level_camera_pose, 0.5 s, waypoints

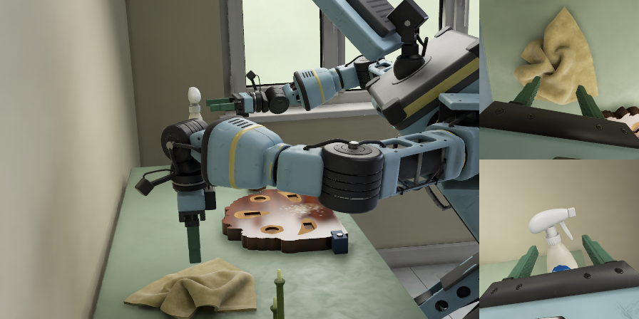R -104 367 1979, -98 0 -17, -17 1 98, 86. L -107 475 1113, 0 100 0, -9 0 100, 70. Base. Camera 568, -1 27 96, 100 5 0
R474592745402500483483501598086 L473619528500600500491500600070 B500500500

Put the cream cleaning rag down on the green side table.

R474592745402501483483501598086 L473635528
